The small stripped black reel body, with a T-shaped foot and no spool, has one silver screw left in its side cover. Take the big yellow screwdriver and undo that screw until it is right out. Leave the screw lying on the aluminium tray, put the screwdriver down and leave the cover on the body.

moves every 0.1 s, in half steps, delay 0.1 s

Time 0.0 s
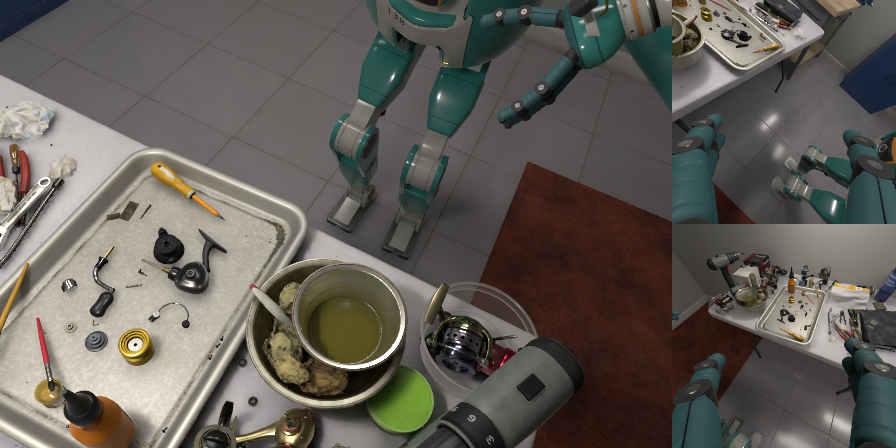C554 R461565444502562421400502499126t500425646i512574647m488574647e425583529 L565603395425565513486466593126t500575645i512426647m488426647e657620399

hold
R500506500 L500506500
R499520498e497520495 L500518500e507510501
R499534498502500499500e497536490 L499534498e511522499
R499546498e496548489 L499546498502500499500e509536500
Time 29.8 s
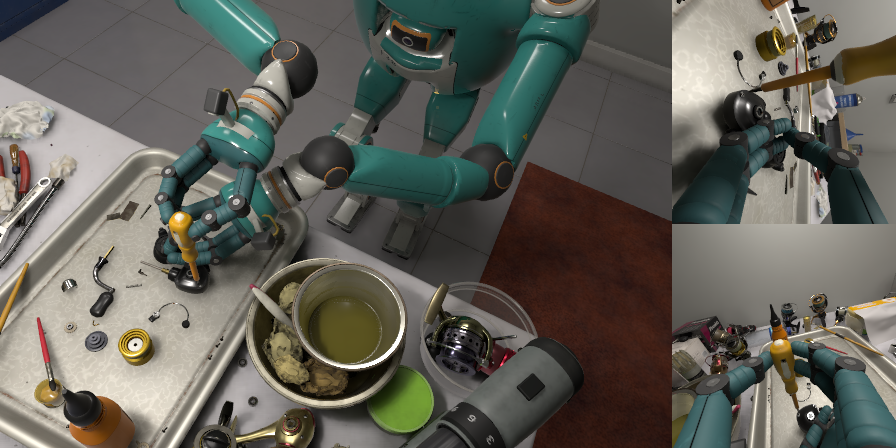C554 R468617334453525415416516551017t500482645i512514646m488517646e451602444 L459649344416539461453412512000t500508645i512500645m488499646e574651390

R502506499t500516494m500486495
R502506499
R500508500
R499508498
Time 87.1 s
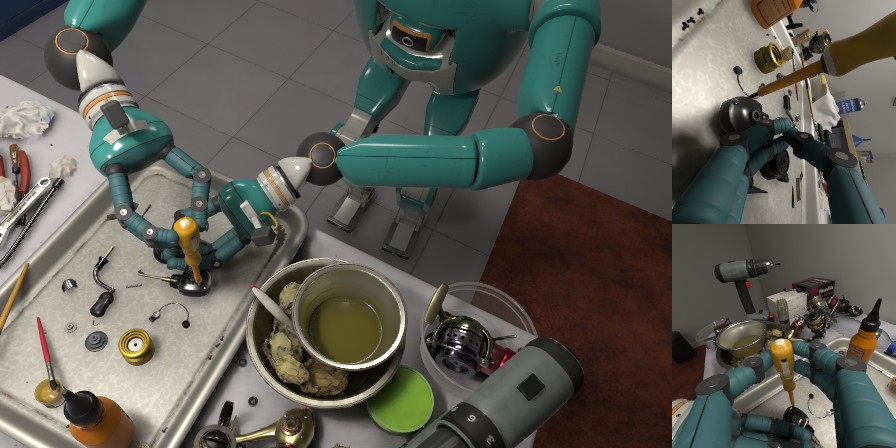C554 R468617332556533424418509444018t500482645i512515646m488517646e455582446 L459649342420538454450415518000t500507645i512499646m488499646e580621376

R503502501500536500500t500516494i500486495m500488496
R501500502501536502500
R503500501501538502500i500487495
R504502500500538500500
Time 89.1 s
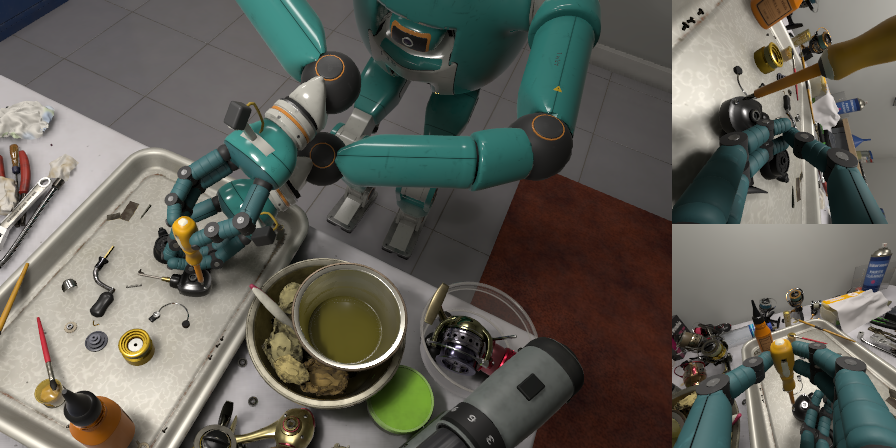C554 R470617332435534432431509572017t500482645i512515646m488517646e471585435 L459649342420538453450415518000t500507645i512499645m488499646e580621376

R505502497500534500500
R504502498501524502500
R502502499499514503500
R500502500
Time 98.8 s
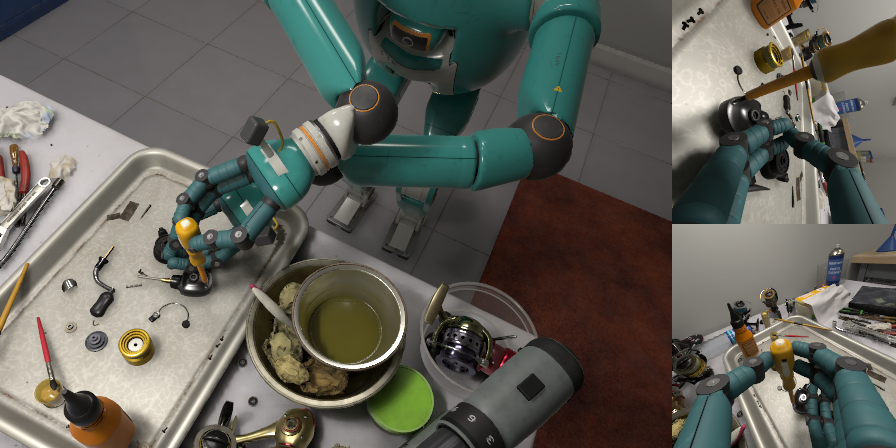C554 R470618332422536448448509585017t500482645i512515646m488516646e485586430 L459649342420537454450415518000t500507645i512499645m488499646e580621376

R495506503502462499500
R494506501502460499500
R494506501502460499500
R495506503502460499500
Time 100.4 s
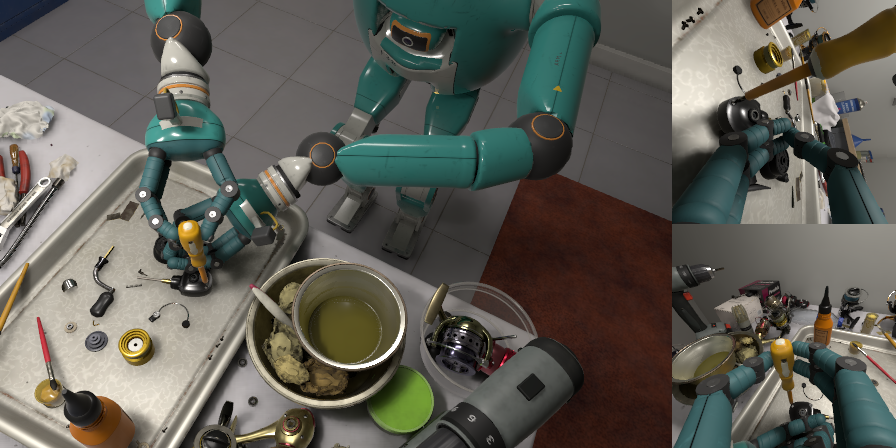C554 R469618332518536408402509485017t500482645i512515646m488516646e448575456 L459649342420537453450415518000t500507645i512499645m488499646e580621376

R495506498501460502500e521508475
R496506497501460502500
R496506497502462499500
R498506496502462499500
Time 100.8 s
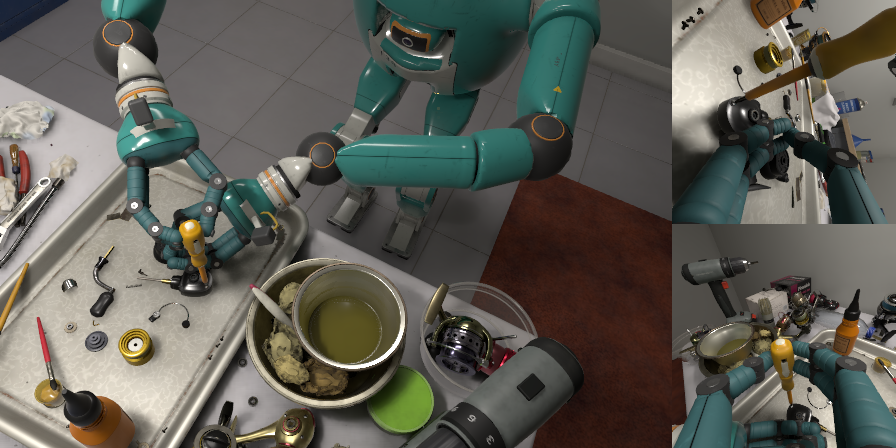C554 R469618332544536417410509457017t500482645i512515646m488516646e453575451 L459649342420537453450415518000t500507645i512499645m488499646e580621376

R498506496501464502500
R499506498501476502500
R500506500
hold
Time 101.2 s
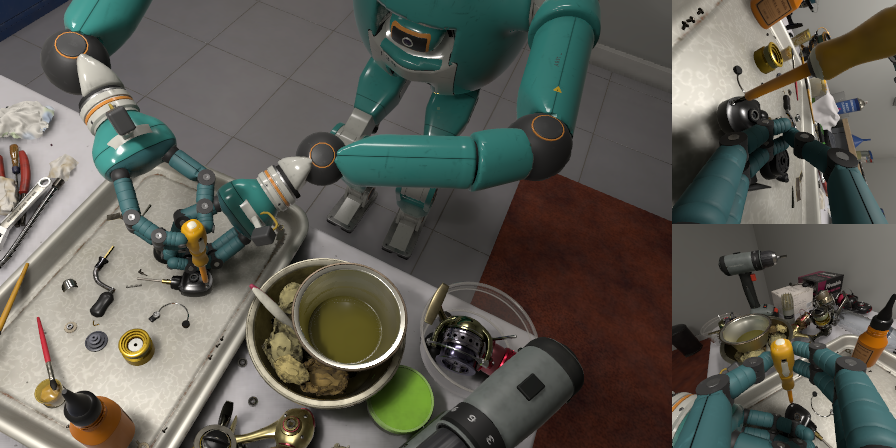C554 R469618332562537430423509437017t500482645i512515646m488516646e457586442 L459649342420537453450415518000t500507645i512499645m488499646e580621376

hold
R502500499
R503494501500502500500
R503492501500516500500
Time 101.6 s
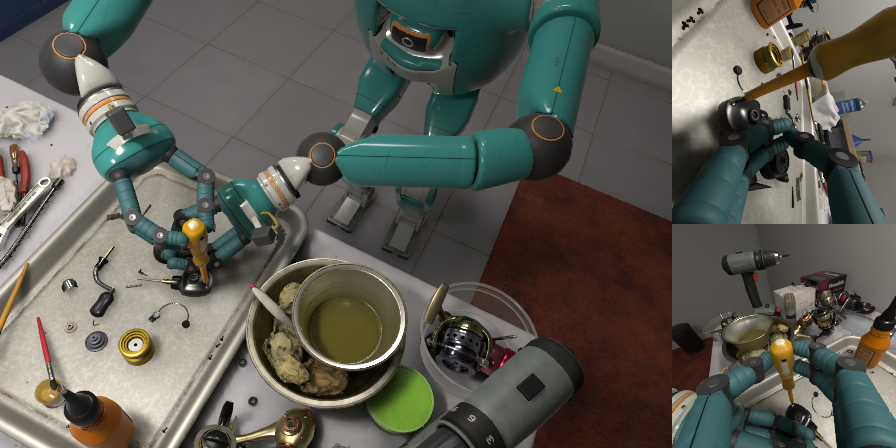C554 R469618332562537431424509436017t500482645i512515646m488516646e458587442 L459649342420537453450415518000t500507645i512499645m488499646e580621376

R501494502500530500500t500518492i500486494m500487495
R502496504500536500500t500517493 Lt500498499
R501500502500536500500t500516494i500487495m500488496
R500500500500538500500
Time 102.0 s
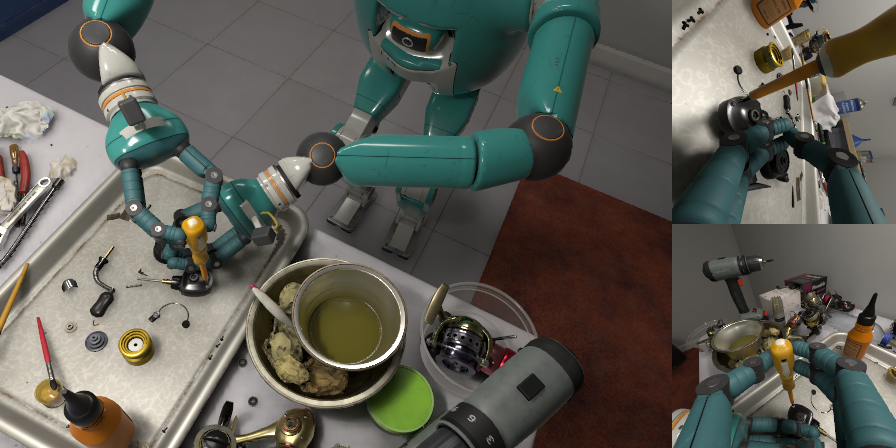C554 R469617332548536420413509452017t500482645i512515646m488517646e454576450 L459649342420537453450415518000t500507645i512499645m488499646e580621376

R502502499500538500500
R503502501501538502500
R503502501501538502500
R503502501500536500500
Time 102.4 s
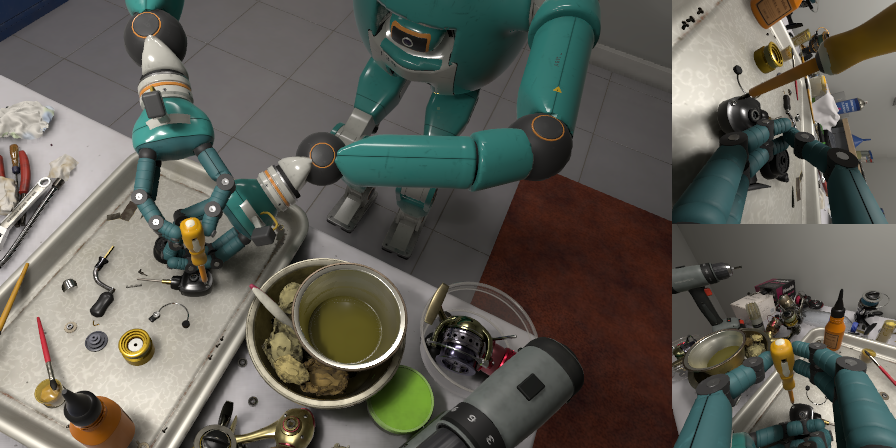C554 R469617332524536410403509478017t500482645i512515646m488517646e451572455 L459649342420537454450415518000t500507645i512499645m488499646e580621376

R500502500500536500500e484528500
R499500498500538500500
R504498498500538500500t500518493i500486495m500487495
R504502498500538500500t500516493i500487495m500488495
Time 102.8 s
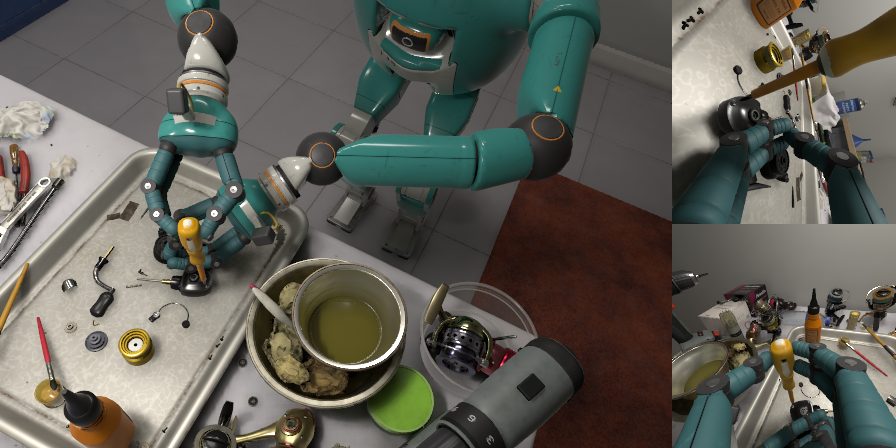C554 R469617333498536407401509506017t500482645i512515646m488517646e447577455 L459649342420538454450415518000t500507645i512499645m488499646e580621376

R502500499500538500500
R504502498501538502500t500517493i500486494m500487495
R504500498501538502500e549490464
R505500497500538500500
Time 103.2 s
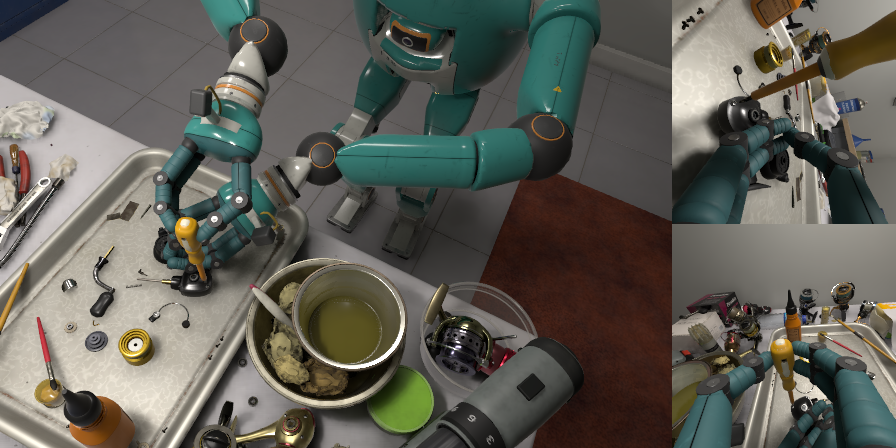C554 R469617333472537411406509534017t500482645i512515646m488517646e454578449 L459649342420538453450415518000t500507645i512499645m488499646e580621376

R504500498498538501500
R504502498500538500500i500487495
R505500497500538500500
R505500497500538500500i500486494
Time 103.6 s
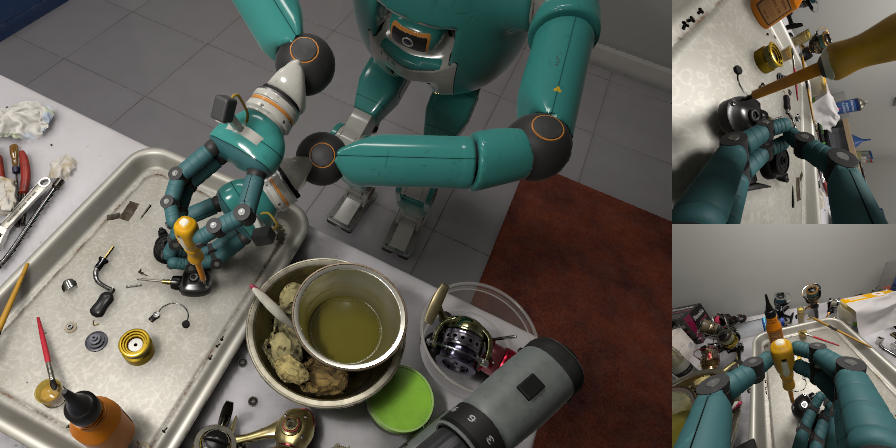C554 R470617333448537423420509559017t500482645i512515646m488517646e465578441 L459649342420538453450415518000t500507645i512499645m488499646e580621376

R505502497500538500500i500487495
R503502496501538502500
R504502495501536502500i500486494
R505502497500528500500i500487495
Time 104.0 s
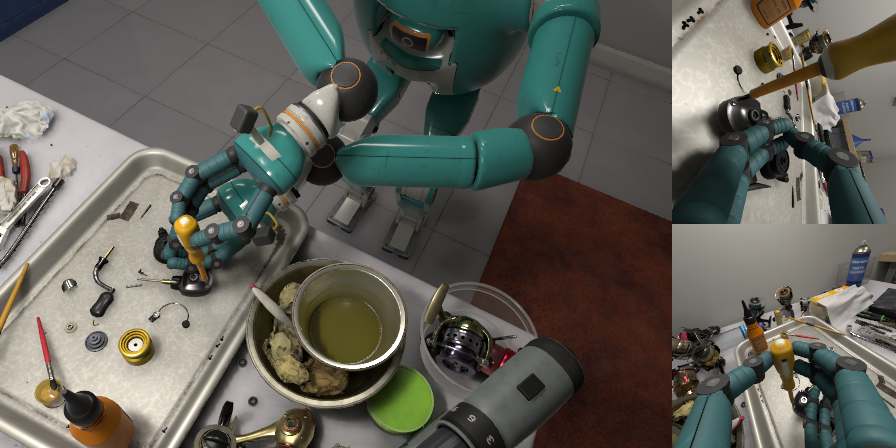C554 R470617333428537441440509579017t500482645i512515646m488517646e480582433 L459649342420538453450415518000t500507645i512499645m488499646e580621376

R504502498500518500500
R500502500
R500502500498502501500
hold
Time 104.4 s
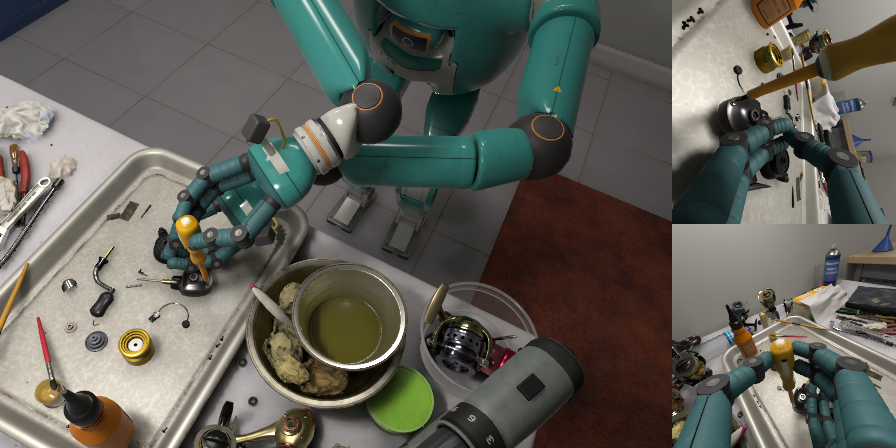C554 R471618333420537453452509587017t500482645i512515646m488517646e489587429 L459649342420537453450415518000t500507645i512499645m488499646e580621376

hold
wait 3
R497502499
hold
hold
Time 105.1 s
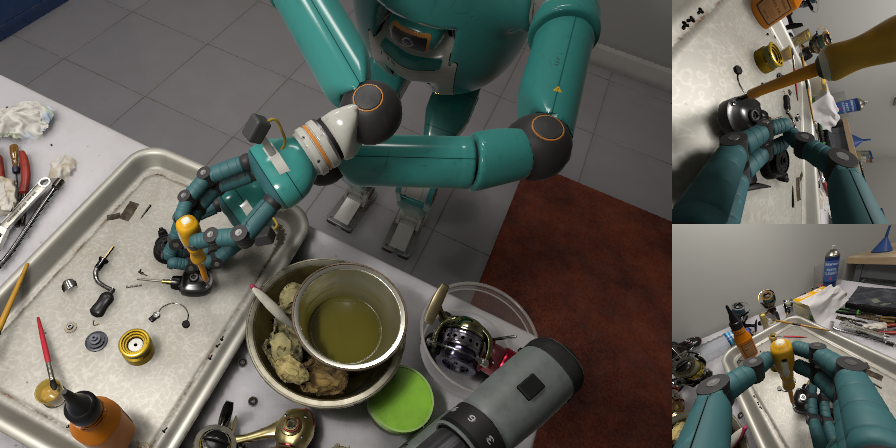C554 R471617333420536453452509587017t500482645i512515646m488517646e489587429 L459649342420537454450415518000t500507645i512499645m488499646e580621376

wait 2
R500502500
R501504502502500499500
R500504500
R500504500
R500506500
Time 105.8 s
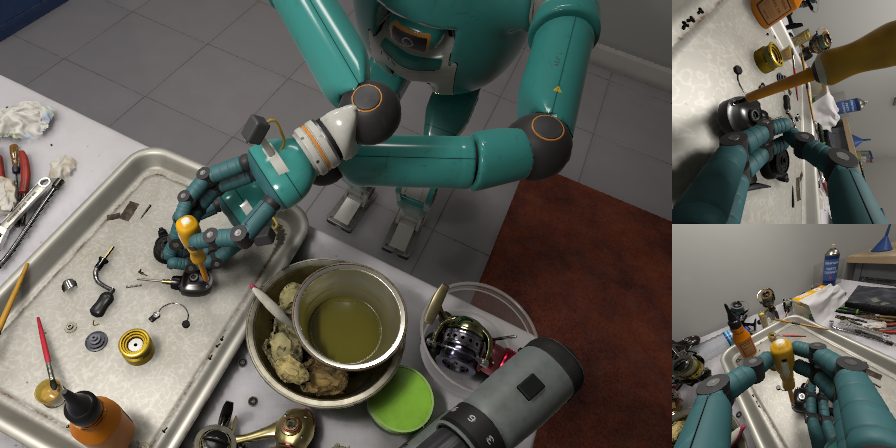C554 R470618333420537453453509588017t500482645i512515646m488517646e489587429 L459649342420537454450415518000t500507645i512499645m488499646e580621376

R499508498
hold
Rt500519492i500485494m500486495
Rt500521491i500483493m500484494
